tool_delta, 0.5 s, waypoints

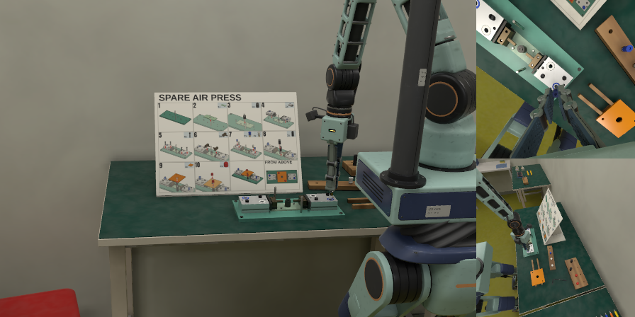R 266 562 1459, -1 100 -2, 44 2 90, 11. Base. Camera 649, 1 33 95, 100 -3 0

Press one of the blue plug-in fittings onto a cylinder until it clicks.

R502501505499499500489 B500500500
